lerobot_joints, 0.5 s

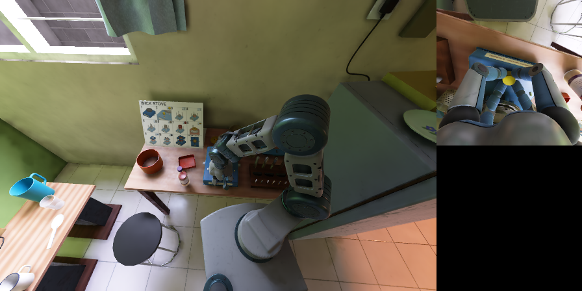R joints 68 -119 19 128 7 29 2, 349 71 75, 11 -3 -99, 69 72 6, 21, tips 0 -20 156, 19 0 157, 0 20 158, -21 0 157. Torso joints 486. Base. Head -11 52. Camera 13 149 774, 60 -12 -79, -19 -98 0
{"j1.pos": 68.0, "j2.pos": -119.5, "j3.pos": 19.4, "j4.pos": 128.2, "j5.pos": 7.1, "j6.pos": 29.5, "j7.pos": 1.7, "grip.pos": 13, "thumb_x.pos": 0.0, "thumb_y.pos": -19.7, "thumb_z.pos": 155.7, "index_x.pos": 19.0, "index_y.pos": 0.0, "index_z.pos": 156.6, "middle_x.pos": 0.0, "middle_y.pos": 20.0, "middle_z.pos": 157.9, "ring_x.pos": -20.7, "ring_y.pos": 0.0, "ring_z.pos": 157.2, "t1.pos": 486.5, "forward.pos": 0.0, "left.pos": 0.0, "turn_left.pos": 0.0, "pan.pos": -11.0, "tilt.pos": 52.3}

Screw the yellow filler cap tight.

{"j1.pos": 68.8, "j2.pos": -120.5, "j3.pos": 19.5, "j4.pos": 127.8, "j5.pos": 7.6, "j6.pos": 29.6, "j7.pos": 61.9, "grip.pos": 4, "thumb_x.pos": 0.0, "thumb_y.pos": -10.2, "thumb_z.pos": 151.0, "index_x.pos": -0.1, "index_y.pos": 0.0, "index_z.pos": 146.6, "middle_x.pos": -1.0, "middle_y.pos": -2.2, "middle_z.pos": 144.8, "ring_x.pos": 0.4, "ring_y.pos": 0.0, "ring_z.pos": 146.2, "t1.pos": 486.3, "forward.pos": 0.0, "left.pos": 0.0, "turn_left.pos": 0.0, "pan.pos": -10.9, "tilt.pos": 52.2}
